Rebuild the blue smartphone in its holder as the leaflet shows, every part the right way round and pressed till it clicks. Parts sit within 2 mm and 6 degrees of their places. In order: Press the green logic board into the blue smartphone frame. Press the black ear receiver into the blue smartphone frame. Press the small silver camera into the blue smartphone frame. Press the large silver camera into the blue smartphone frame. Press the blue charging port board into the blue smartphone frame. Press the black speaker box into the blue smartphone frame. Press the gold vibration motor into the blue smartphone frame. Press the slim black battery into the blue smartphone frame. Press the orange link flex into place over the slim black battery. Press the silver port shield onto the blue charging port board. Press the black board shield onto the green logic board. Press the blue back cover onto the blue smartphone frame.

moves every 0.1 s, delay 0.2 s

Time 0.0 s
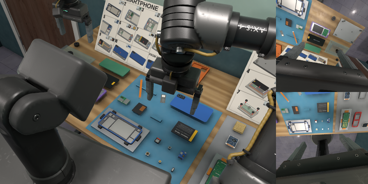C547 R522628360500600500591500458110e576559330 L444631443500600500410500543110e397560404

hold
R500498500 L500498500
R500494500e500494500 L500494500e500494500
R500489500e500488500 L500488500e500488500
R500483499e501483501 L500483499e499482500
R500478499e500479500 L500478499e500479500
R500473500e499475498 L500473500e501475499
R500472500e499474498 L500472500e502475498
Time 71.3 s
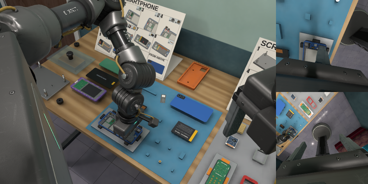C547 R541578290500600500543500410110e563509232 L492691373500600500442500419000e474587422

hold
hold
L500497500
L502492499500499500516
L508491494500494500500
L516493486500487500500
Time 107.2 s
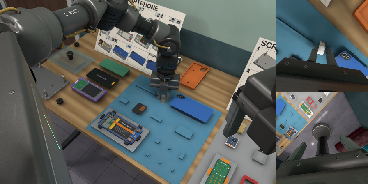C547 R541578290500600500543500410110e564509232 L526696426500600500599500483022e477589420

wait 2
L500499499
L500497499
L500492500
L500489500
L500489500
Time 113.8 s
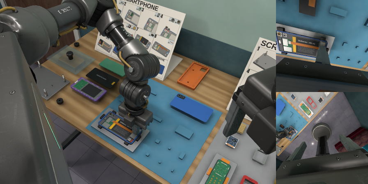C547 R541578290500600500543500410110e563509232 L497689380500600500582500443002e468589424

L501498512500465500500
L502498515500458500500
L502498516500453500500
L502499517500451500500
L502499517500451500500e489498504
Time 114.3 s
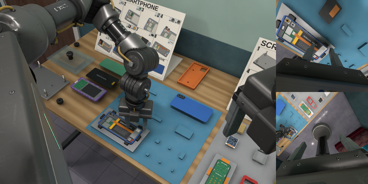C547 R541578290500600500543500410110e563509232 L498688386500600500600500495049e465587426

L502499517500452500500e491498503
L502499516500452500500e491498503
L501500516500451500500
L502500516500451500500
L502501517500452500500
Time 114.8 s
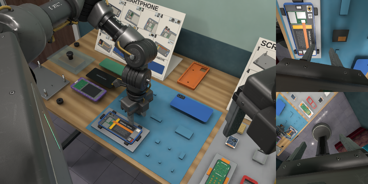C547 R541578290500600500543500410110e563509232 L499688394500600500570500572049e459587428

L502501517500451500500
L502501517500451500500
L502501516500452500500e495500501
L502502517500452501500e496500501
L502502517500452500500e495501501
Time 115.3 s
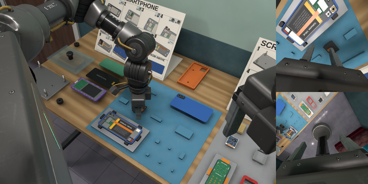C547 R541578290500600500543500410110e564509232 L500688403500600500491500600049e454588429

L501502515500455500500
L501501513500462500500
L501501509500472500500
L501501505500483500500
L500501502500492500500
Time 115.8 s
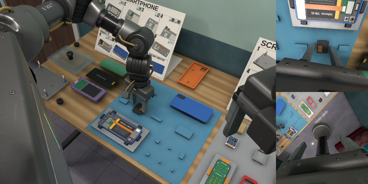C547 R541578290500600500543500410110e563509232 L501689410500600499426500567049e452589429

hold
hold
hold
L500505500501500500500
L500510500501499500500
L500511500
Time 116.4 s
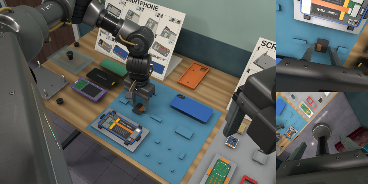C547 R541578290500600500543500410110e563509232 L501689411500600499419500559049e451589429

L500509500
L500506499
L500503499
hold
hold
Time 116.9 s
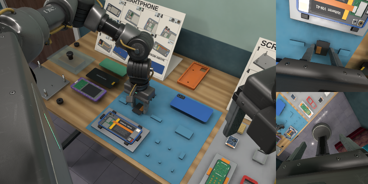C547 R541578290500600500543500410110e563509232 L501694411500600500419500558049e452592428

L500500500500500500497
L500500500500500500496
hold
L500500500500500500497
hold
L500500500500500500497
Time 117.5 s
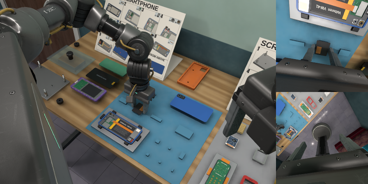C547 R541578290500600500543500410110e563509232 L501694411500600500419500558042e452592428

hold
hold
L500499500
L500497500
L500494500
L500490500
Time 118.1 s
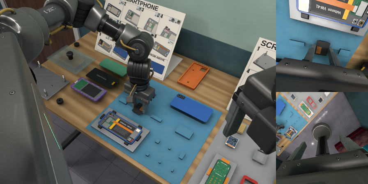C547 R541578290500600500543500410110e563509232 L501694411500600500419500558042e452592428

L500489499
L500490499
L500493500
hold
hold
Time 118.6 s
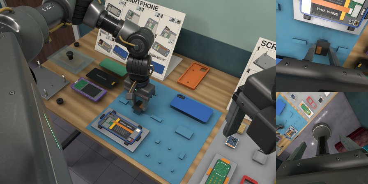C547 R541578290500600500543500410110e563509232 L501689411500600500419500558042e451590429

hold
L498500499500505500500
L496499497500511500500
L492498496500521500500e497493502
L490498494500531500500
L486498492500540500500
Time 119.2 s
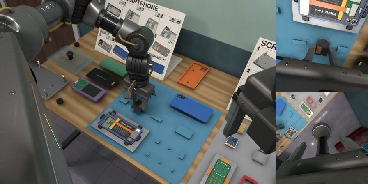C547 R541578290500600500543500410110e563509232 L500689410500600500425500566042e450589429

L484498491500545500500
L483498491500548500500
L484498491500548500500
L484499490499548501500e493495502
L484499490500548501500e492494503
